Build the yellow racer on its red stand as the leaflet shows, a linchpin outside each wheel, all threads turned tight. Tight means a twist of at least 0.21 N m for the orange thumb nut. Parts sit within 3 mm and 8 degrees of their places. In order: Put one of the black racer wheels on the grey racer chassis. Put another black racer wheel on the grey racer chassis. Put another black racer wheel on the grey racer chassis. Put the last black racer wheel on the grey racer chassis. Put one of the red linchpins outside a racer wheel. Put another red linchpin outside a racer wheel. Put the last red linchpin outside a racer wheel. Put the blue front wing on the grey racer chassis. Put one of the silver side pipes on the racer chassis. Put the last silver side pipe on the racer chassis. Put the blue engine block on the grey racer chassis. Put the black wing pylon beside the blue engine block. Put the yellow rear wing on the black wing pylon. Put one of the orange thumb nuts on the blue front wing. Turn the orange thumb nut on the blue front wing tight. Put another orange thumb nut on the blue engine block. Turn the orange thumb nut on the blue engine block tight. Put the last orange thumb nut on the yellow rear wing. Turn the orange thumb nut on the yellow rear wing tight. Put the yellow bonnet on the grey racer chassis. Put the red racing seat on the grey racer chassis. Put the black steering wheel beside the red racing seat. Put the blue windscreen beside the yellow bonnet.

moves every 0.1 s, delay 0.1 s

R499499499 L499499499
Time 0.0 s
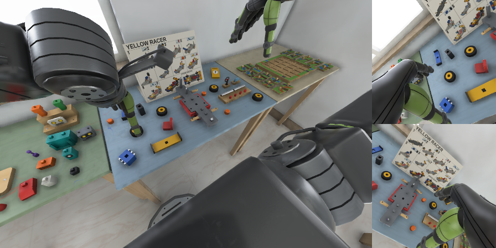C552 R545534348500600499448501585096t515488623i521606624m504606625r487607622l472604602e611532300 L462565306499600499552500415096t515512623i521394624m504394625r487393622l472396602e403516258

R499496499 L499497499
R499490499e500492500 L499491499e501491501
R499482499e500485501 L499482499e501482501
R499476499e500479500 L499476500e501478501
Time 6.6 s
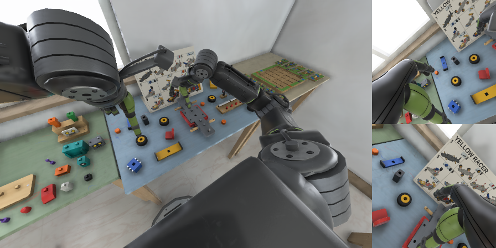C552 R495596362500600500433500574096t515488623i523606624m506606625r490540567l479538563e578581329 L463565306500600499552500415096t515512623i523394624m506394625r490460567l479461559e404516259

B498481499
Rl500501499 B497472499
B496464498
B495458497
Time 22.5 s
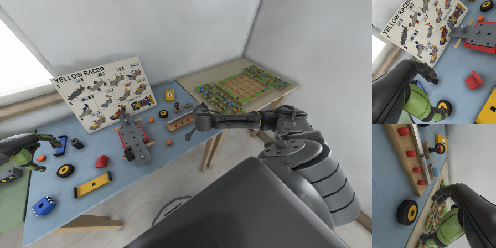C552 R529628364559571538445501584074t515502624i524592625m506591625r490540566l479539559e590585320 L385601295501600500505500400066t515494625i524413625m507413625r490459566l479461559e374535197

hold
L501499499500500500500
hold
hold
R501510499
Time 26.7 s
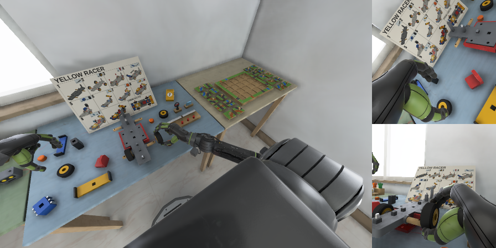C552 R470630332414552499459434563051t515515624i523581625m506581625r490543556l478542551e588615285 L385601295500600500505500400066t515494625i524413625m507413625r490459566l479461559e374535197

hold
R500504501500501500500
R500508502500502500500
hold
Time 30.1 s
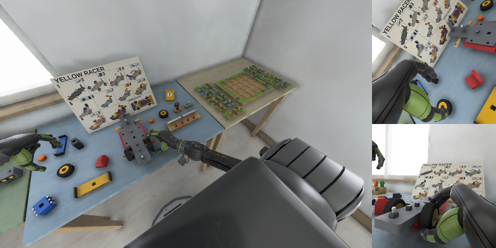C552 R459636326415552500460434564055t516512625i523582625m506583626r490543556l478542551e578622281 L385601295500600500505500400066t515494625i524413625m507413625r490459566l479461559e374535197

Rt499492500i500507500m500507500r500498504l501498502
Rt499494500i500503500m500503500l501498506
Rt499497500r500498507l500499504
Rr500500504l500499502
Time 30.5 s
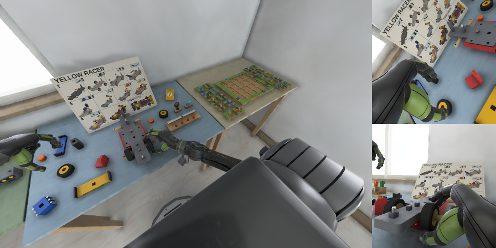C552 R459636326415552500460434564067t515506625i523587625m506588626r490541561l479540556e578622281 L385601295500600500505500400066t515494625i524413625m507413625r490459566l479461559e374535197

Rt500501500r500500503l500500502
Rr500500502
Rr500500502l500500502
Rr500500502l500500502
R502499500
R509495504r500499501
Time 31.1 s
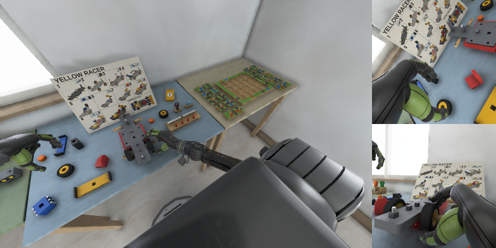C552 R459636326415552500460434564066t515506625i523587625m506587626r490541565l478539559e578622281 L385601295500600500505500400066t515494625i524413625m507413625r490459566l479461559e374535197

R516490511501500499500l501500501
R517487521504500492500
R513486530507500484500t500499500i500501500m500501500
R508489533509500479500
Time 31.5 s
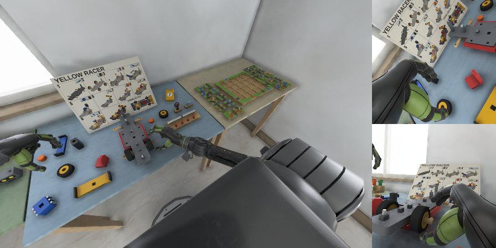C552 R465632334419559503455435561066t515506625i523587625m506587626r490540566l479539560e586610297 L385601295500600500505500400066t515494625i524413625m507413625r490459566l479461559e374535198

R504493532510501478500
R502494531511502477500t500498500i500502500m500502500e492452553
R499492533513502475500e484461542
R497492536514501472500e476470535
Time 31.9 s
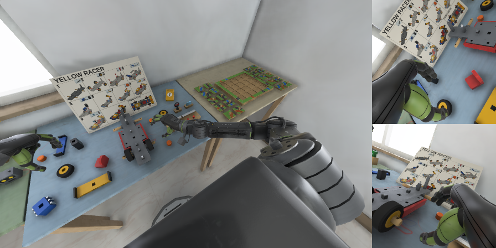C552 R467629348444581515435445553069t515505625i523589626m507589626r490540566l479539560e584589322 L385601295500600500505500400066t515494625i524413625m507413625r490459566l479461559e374535197

R496492540515501469500t500499500i500501500m500501500e469474532
R495492542516501466500
R494493544517501464500t500498500i500502500m500502500
R494495545517501465500
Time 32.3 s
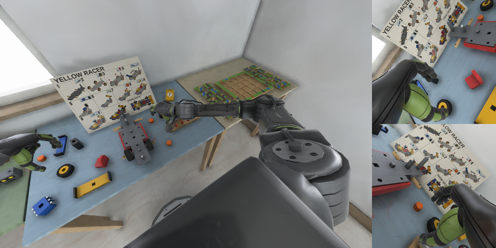C552 R467627367488593535415473544072t515504625i523590626m507590626r490540566l479539560e567578335 L385601295500600500505500400066t515494625i524413625m507413625r490459566l479461559e374535197

R495499538515500470500
R497507525510500480500 L501498499
R499510513506500490500
R501505505503500496500
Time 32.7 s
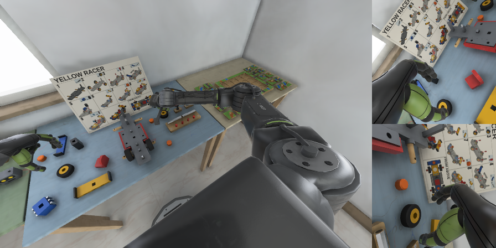C552 R467628382524583550409500542074t515502625i523591626m507592626r490540566l479539560e553576339 L385601294500600500505500400066t515494625i524413625m507413625r490459566l479461559e374535197

hold
hold
hold
hold
R500509500500501501500
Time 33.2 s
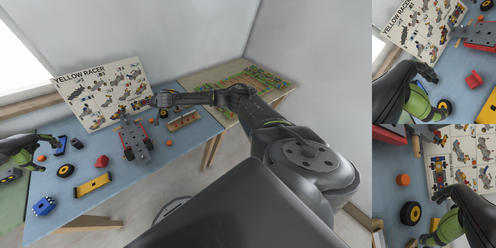C552 R466629383525582552409501542074t515502625i523591626m507592626r490540566l479539560e552576339 L385601294500600500505500400066t515494625i524413625m507413625r490459566l479461559e374535197

R500519500
R500523499e495507498
R500521499e495507498
R500517500
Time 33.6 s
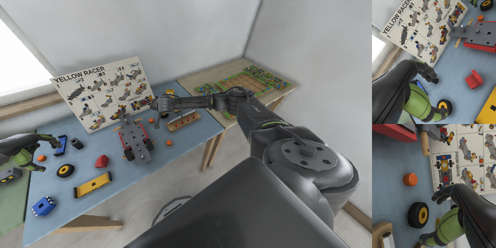C552 R466637383525582552410501543074t515502625i523591626m507592626r490540566l479539560e550579338 L385601294500600500505500400066t515494625i524413625m507413625r490459566l479461559e374535197

R501514500
R501506499
R501501499
hold
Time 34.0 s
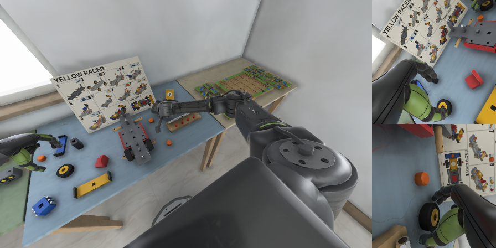C552 R466642383525582552410501543074t515502625i523591626m507592626r490540566l479539560e550582337 L385601294500600500505500400066t515494625i524413625m507413625r490459566l479461559e374535197

Rt500504500i500495500m500494500
Rt500510500i500489500m500488500
Rt500510500i500489500m500488500
Rt500510500i500491500m500495500
Rt500502500
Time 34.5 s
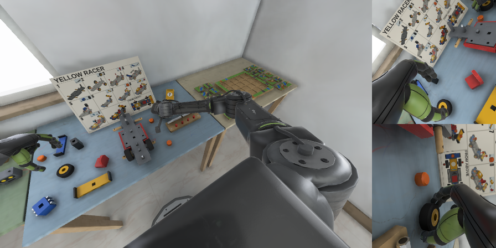C552 R466642383525582552410501543055t515511625i523581626m507580626r490540566l479539560e550582337 L385601294500600500505500400066t515494625i524413625m507413625r490459566l479461559e374535197

Rt500505500i500497500m500495499
Rt501520497i499490499m499488497r500500498l500500498
Rt502535492i499484497m499482495r500500497
Rt503538490i499482496m499482494r500500497l501500497
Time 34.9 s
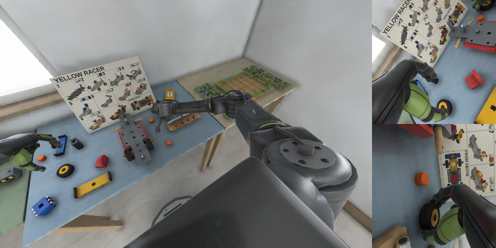C552 R466642383525582552410501543051t515513625i523579626m506579625r490540565l479539559e550582337 L385601294500600500505500400066t515494625i524413625m507413625r490459566l479461559e374535197

Ri499480496m500480494r500500497
Rt502533492i499482497m500481495r500500497l501500498
Rt502529493i499484497m500484496r500500497l500500498
Rt501524495i498487498m500486497r500500497l500500498
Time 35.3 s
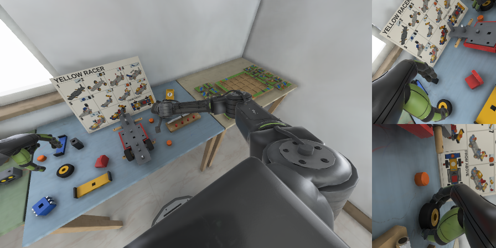C552 R466642383525582552410501543050t515513625i524578625m506578625r490540561l479539555e550581337 L385601294500600500505500400066t515494625i524413625m507413625r490459566l479461559e374535197

Rt501520497i499489499m500489498r500500497l500500498
Rt501517498i499491499m500490498l500501498
Rt501515498i499492499m500491498r500501498l500501498
R501500499t501514498i499493499m500492498
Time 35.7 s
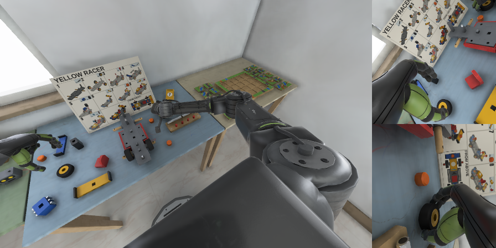C552 R466642383525582552410501543052t515512624i524578625m507578625r491540558l479540553e550582337 L385601294500600500505500400066t515494625i524413625m507413625r490459566l479461559e374535197

Rt501517498i499492499m500491498l500501499
Rt501521497i499490499m500489498r499501499l500501499
Rt501524496i499489498m500488497
Rt501525496i499488498r499501499
R500492499498501501500t501524496r500502499
R499480499494503502500
